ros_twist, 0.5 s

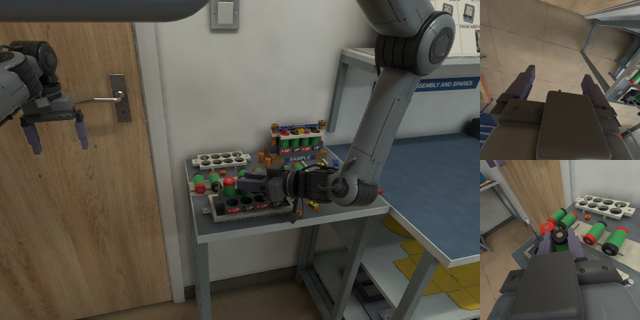R 283 -294 77, 72 64 -27, 66 -75 -1, 31. L 418 146 174, 0 0 -100, 0 -100 0, 94. Base. Camera -325 -77 507, 83 -27 -49, -30 -95 2

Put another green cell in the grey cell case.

right_twist: {linear: {x: 0.000, y: -0.001, z: -0.001}, angular: {x: 0.00, y: 0.00, z: 0.00}}
right_gripper: {position: 0.046}
left_twist: {linear: {x: 0.000, y: 0.000, z: 0.000}, angular: {x: 0.00, y: 0.00, z: 0.00}}
left_gripper: {position: 0.094}
cmd_vel: {linear: {x: 0.000, y: 0.000}, angular: {z: 0.000}}
